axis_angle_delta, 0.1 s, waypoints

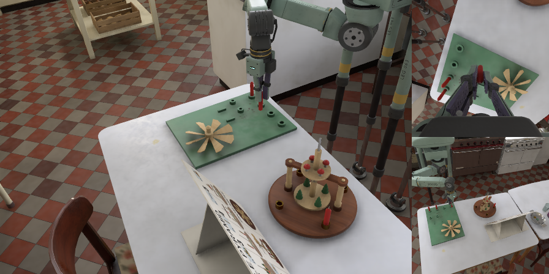R 632 8 172, 0 0 -100, 92 38 0, 12. Base. Camera 1193 845 846, -30 -71 -64, -89 46 -9

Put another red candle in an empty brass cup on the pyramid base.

position: 3.7 3.8 1.3; rotation: -0.97 0.24 -0.04 0.3; gripper: 0.0
base: 0.0 0.0 0.0
